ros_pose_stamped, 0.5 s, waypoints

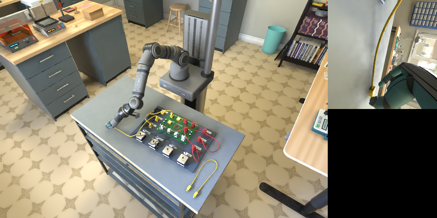R 672 -63 881, 19 -77 -61, 97 23 0, 15, tips 13 20 105, 13 59 106, 5 37 62. Base. Camera 1009 661 1758, -51 -45 -73, -62 79 -5
pose: {position: {x: 0.6723, y: -0.0628, z: 0.8808}, orientation: {x: 0.557, y: 0.703, z: -0.273, w: 0.348}}
gripper: {position: 0.0151}
thumb: {thumb_x: 0.0129, thumb_y: 0.0200, thumb_z: 0.1049}
index: {index_x: 0.0131, index_y: 0.0586, index_z: 0.1057}
middle: {middle_x: 0.0054, middle_y: 0.0369, middle_z: 0.0624}
base: {forward: 0.0000, left: 0.0000, turn_left: 0.000}

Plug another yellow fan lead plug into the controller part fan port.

pose: {position: {x: 0.6731, y: -0.0659, z: 0.8687}, orientation: {x: 0.553, y: 0.704, z: -0.274, w: 0.351}}
gripper: {position: 0.0154}
thumb: {thumb_x: 0.0130, thumb_y: 0.0197, thumb_z: 0.1049}
index: {index_x: 0.0132, index_y: 0.0587, index_z: 0.1057}
middle: {middle_x: 0.0054, middle_y: 0.0370, middle_z: 0.0626}
base: {forward: 0.0000, left: 0.0001, turn_left: 0.000}
